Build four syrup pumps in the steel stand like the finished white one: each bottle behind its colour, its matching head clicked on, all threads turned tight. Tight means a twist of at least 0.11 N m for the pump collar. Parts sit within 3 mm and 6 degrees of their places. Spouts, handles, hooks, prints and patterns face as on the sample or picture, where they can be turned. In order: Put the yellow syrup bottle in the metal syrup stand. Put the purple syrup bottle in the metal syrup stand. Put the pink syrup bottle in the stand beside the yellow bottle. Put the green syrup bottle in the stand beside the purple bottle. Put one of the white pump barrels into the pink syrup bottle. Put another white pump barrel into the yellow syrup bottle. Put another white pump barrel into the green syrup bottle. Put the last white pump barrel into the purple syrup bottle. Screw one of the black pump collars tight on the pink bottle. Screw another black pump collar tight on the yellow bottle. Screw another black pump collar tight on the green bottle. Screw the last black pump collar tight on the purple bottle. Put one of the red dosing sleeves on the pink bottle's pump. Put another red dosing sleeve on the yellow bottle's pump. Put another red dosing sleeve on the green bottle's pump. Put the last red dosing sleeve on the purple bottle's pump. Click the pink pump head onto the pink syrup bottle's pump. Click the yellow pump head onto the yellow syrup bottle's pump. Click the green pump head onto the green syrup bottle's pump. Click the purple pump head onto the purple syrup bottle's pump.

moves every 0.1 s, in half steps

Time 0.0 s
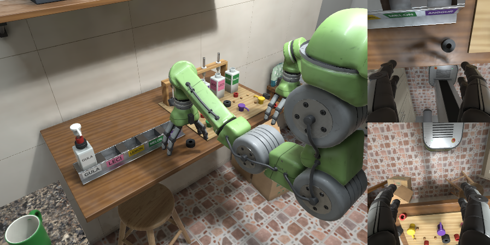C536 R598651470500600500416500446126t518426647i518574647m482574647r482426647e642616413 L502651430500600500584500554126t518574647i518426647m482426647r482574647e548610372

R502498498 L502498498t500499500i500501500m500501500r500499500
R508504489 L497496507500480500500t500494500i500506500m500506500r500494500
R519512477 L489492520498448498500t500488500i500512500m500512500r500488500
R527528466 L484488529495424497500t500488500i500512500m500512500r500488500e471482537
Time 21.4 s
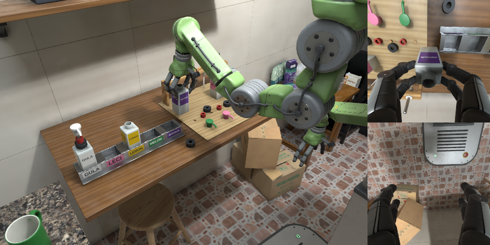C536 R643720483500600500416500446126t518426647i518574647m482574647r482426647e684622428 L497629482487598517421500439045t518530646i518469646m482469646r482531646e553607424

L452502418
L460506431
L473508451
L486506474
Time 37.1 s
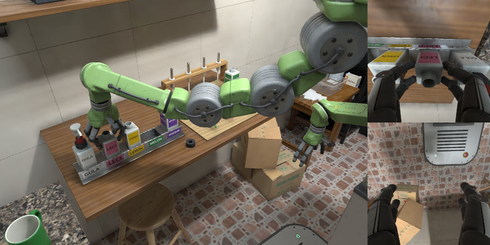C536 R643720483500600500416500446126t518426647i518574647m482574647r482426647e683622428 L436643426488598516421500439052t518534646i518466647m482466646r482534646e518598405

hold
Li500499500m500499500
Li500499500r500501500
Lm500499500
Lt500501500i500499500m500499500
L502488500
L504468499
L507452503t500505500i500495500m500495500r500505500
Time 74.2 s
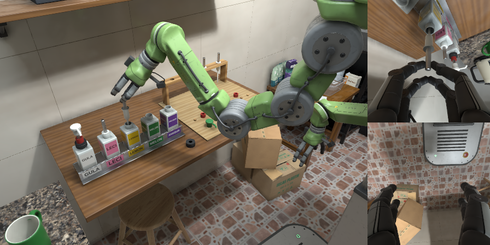C536 R643720483500600500416500446126t518426647i518574647m482574647r482426647e683622428 L449610439431573505494501400006t518509646i518487646m482494646r482504646e542617414

L504560497500500500500
L504554497
L504544497
L504532499
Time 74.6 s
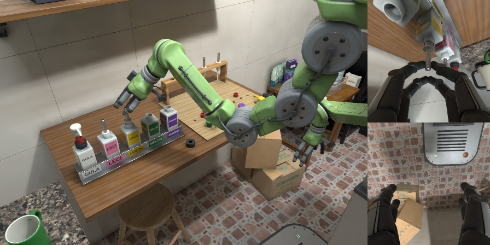C536 R643720483500600500416500446126t518426647i518574647m482574647r482426647e683622428 L450621439432573505494501400006t518509646i518487646m482494646r482504646e547623412

L502522500
hold
Lt500489495i500517493m500516492r500483491
Lt500496499i500506498m500506498r500494498
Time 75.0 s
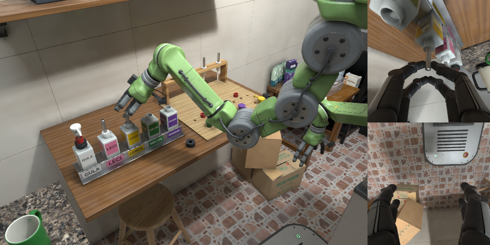C536 R643720483500600500416500446126t518426647i518574647m482574647r482426647e683622428 L449623439432573505494501400006t518510646i518487646m482494646r482504646e548624411

Lt500501500i500499500m500499500r500501500
Lt500501500i500499500m500499500r500501500
Lt500502499i500498499m500498499r500502499
Lt500502499i500498499m500498499r500502499
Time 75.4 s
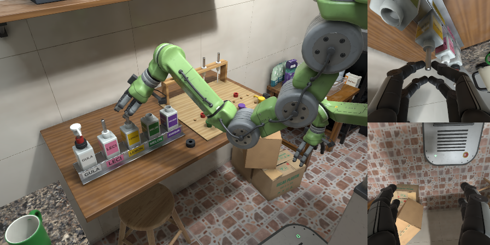C536 R643720483500600500416500446126t518426647i518574647m482574647r482426647e683622428 L450623439432573505494501400011t518512646i518485646m482492646r482507646e548624411

Lt500506500i500494500m500493500r500507500
Lt500508501i500492501m500489501r500513501
Li500494501m500490501
Li500498500
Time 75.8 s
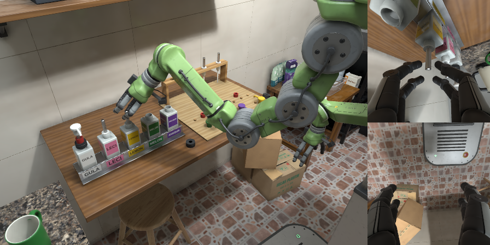C536 R643720483500600500416500446126t518426647i518574647m482574647r482426647e683622428 L450623439432573505494501400025t518520647i518478646m482482646r482518647e548624411

Li500501500m500497500r500504500
hold
Lm500499500
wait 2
L518484497
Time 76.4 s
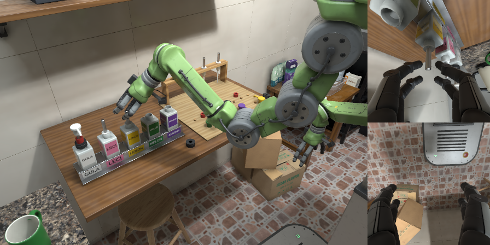C536 R643720483500600500416500446126t518426647i518574647m482574647r482426647e683622428 L450623439432573505494501400025t518520647i518479646m482480646r482520647e548624411

L532470499t500501500i500499500m500499500r500501500
L542464512500504500500
L548466527500508500500m500499500
L558472550500512500500
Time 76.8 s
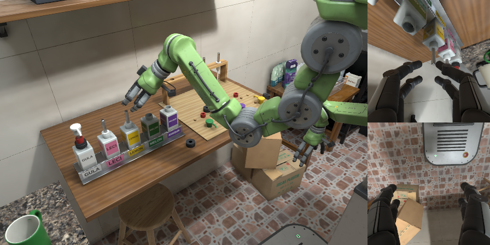C536 R643720483500600500416500446126t518426647i518574647m482574647r482426647e683622428 L459616443432573507490501400026t518521647i518479646m482479646r482521647e551624412

L563478572500516500500
L565484584500520498500
L563488588500522498500
L562492592500524500500
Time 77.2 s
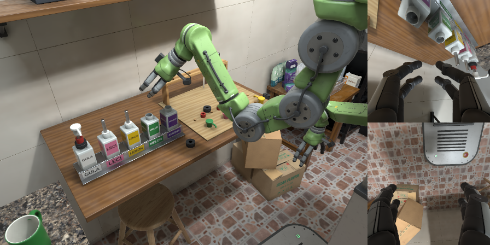C536 R643720483500600500416500446126t518426647i518574647m482574647r482426647e683622428 L472613461434573517476501403026t518521647i518479646m482479647r482521647e555623417

L562494592500524500500
L560496592500526500500
L558496593500528500500
L558498593500528500500
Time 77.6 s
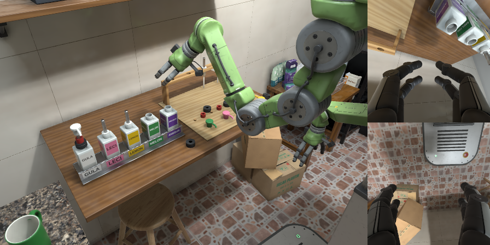C536 R643720483500600500416500446126t518426647i518574647m482574647r482426647e683622428 L484613482438573528458500409026t518521647i518479646m482479647r482521647e559622423

L558496593502528500500
L558496591502528500500
L558496591500528500500
L558496593500530500500
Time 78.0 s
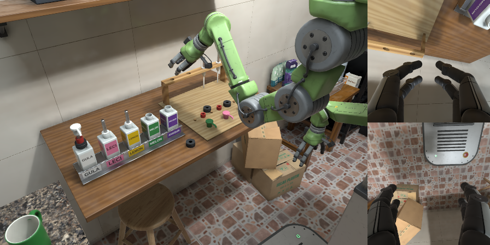C536 R643720483500600500416500446126t518426647i518574647m482574647r482426647e684622428 L497612502445573540441499419026t518521647i518478646m482479647r482521647e561621430

L556496593500528500500
L556498591502528498500
L558498593502528500500
L558498593502526500500
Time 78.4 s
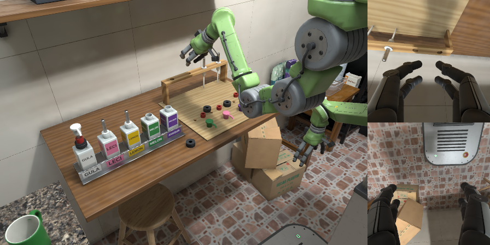C536 R643720483500600500416500446126t518426647i518574647m482574647r482426647e684622428 L509612523454573550426500433026t518521647i518478646m482479647r482521647e563617438

L556498593500524500500
L554502593500522500500
L552506591502520500500
L547512588502518500500
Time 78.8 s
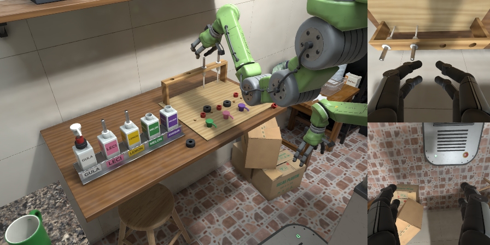C536 R643720483500600500416500446126t518426647i518574647m482574647r482426647e684622428 L519613541461574555417499444026t518521647i518478646m482479647r482521647e565612448

L538516579502514500500
L523522557502508500500
L511522535502504500500
L502514514
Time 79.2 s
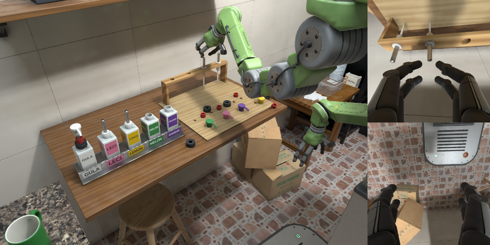C536 R643720483500600500416500446126t518426647i518574647m482574647r482426647e684622428 L525618555466574558414500449026t518521647i518478646m482479647r482521647e567608454

hold
hold
hold
hold
hold
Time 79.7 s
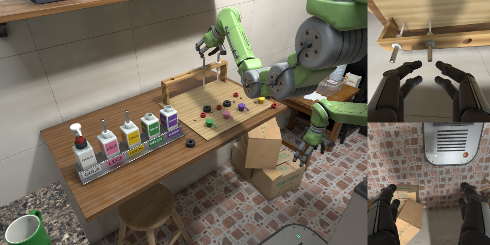C536 R643720483500600500416500446126t518426647i518574647m482574647r482426647e684622428 L525618555466573559414500449026t518521647i518478646m482479647r482521647e567609454

L498500498
L497500496
hold
hold
hold
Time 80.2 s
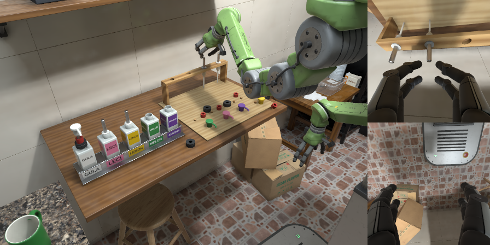C536 R643720483500600500416500446126t518426647i518574647m482574647r482426647e684622428 L524618555466573559414500449026t518521647i518478646m482479647r482521647e567609453

L497514505
L494528511
L492530511502502500500
L493522507
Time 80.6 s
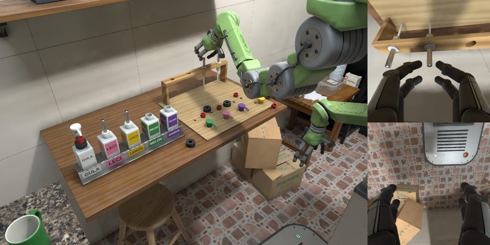C536 R643720483500600500416500446126t518426647i518574647m482574647r482426647e684622428 L523622557466573559414500450026t518521647i518478646m482479647r482521647e566609454

L496512503
hold
hold
Lt500496500i500502500m500503500r500497500
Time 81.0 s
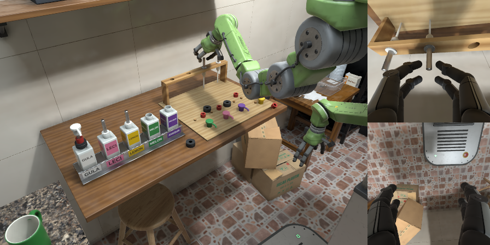C536 R643720483500600500416500446126t518426647i518574647m482574647r482426647e684622428 L522624558466573559413500450026t518521647i518478646m482479647r482521647e566609453

Lt500494500i500504500m500505500r500495500
Li500504500r500495500
Lt500494500i500504500m500505500r500494500
Lt500494500i500504500m500505500r500494500
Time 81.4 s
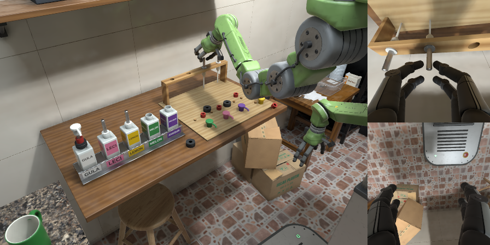C536 R643720483500600500416500446126t518426647i518574647m482574647r482426647e684622428 L523624558466573559413500450017t518515647i518482646m482483647r482516647e566609453

Lt500494500i500504500m500505500r500494500
Lt500494500i500504500m500505500r500494500
Li500505500m500505500r500494500
Lt500500499i500499500m500505500r500494500
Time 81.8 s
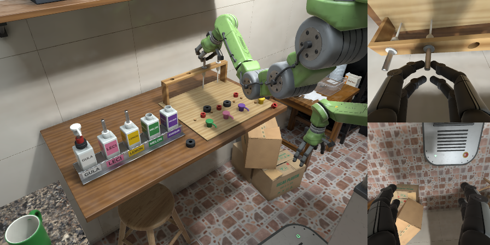C536 R643720483500600500416500446126t518426647i518574647m482574647r482426647e684622428 L523624558466573559413500450009t518510648i518485647m482489647r482510647e566609453

Lm500505500r500494500
Li500500499m500505500
Lt500494498i500507498m500504498r500495497
Lt500488495i500516494m500513493r500487492
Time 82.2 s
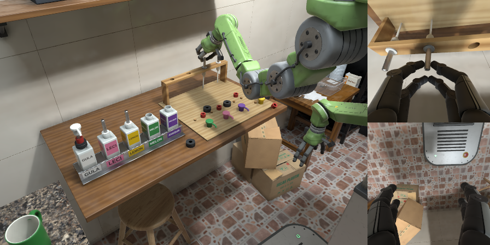C536 R643720483500600500416500446126t518426647i518574647m482574647r482426647e684622428 L523625558466573559413500450010t518510646i518484647m482492647r482506647e566609453

Lt500483493i500524490m500520488r500479487
L501494496t500484492i500525488m500521488r500478487
L501476496i500524489r500479488
L500454498
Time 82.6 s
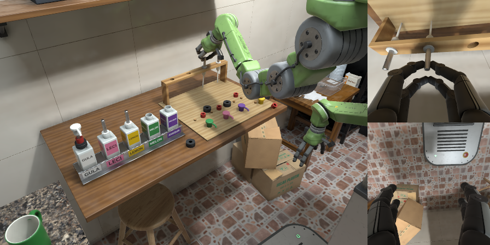C536 R643720483500600500416500446126t518426647i518574647m482574647r482426647e684622428 L523623558466573559413500450006t518508646i518486646m482494645r482504646e566609454

L500428498
L500414498
L502402498
L502408498
